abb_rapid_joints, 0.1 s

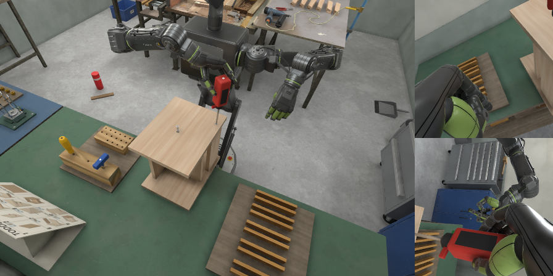R joints 107 10 -74 87 126 -57 -80, 383 182 1270, 40 57 -71, -81 58 1, 35, tips 11 22 124, 22 72 125, 4 72 125, -12 73 121, -28 88 110. L joints 77 113 -50 134 104 -68 35, 306 364 1158, 3 -22 -97, -100 -8 -1, 0, tips 21 -44 80, 18 -48 125, 7 -44 74, -10 -40 67, -22 -39 59. Torso joints 458. Base. Camera 995 379 1778, -60 -22 -77, -41 91 6
T_ROB_R: MoveAbsJ [107.3,9.7,-73.6,86.5,126.0,-56.9,-80.3], vmax, fine, tool0;
T_ROB_R: g_MoveTo 35.2;
T_ROB_R: Set_thumb [10.8,21.6,124.3];
T_ROB_R: Set_index [21.7,71.5,124.5];
T_ROB_R: Set_middle [4.3,72.1,124.8];
T_ROB_R: Set_ring [-12.1,72.5,121.5];
T_ROB_R: Set_little [-27.9,87.6,109.8];
T_ROB_L: MoveAbsJ [77.3,112.9,-49.9,133.7,104.3,-68.0,35.1], vmax, fine, tool0;
T_ROB_L: g_MoveTo 0.0;
T_ROB_L: Set_thumb [20.7,-44.0,80.2];
T_ROB_L: Set_index [17.5,-47.8,124.5];
T_ROB_L: Set_middle [6.6,-43.9,74.2];
T_ROB_L: Set_ring [-10.1,-39.8,66.5];
T_ROB_L: Set_little [-22.1,-38.9,59.4];
Set_torso [458.5];
Set_base [0.0,0.0,0.0];

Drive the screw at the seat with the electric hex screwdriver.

T_ROB_R: MoveAbsJ [107.1,9.7,-74.3,87.0,125.4,-56.6,-79.7], vmax, fine, tool0;
T_ROB_R: g_MoveTo 20.4;
T_ROB_R: Set_thumb [22.1,72.8,97.3];
T_ROB_R: Set_index [20.4,46.2,116.1];
T_ROB_R: Set_middle [4.6,55.6,119.4];
T_ROB_R: Set_ring [-11.5,63.6,119.6];
T_ROB_R: Set_little [-27.8,87.9,109.9];
T_ROB_L: MoveAbsJ [77.3,112.7,-49.9,133.6,104.2,-68.0,35.1], vmax, fine, tool0;
T_ROB_L: Set_thumb [20.9,-44.8,80.7];
T_ROB_L: Set_index [16.8,-48.4,124.1];
T_ROB_L: Set_middle [6.6,-43.9,74.1];
T_ROB_L: Set_ring [-10.2,-39.8,66.4];
T_ROB_L: Set_little [-21.9,-39.0,59.8];
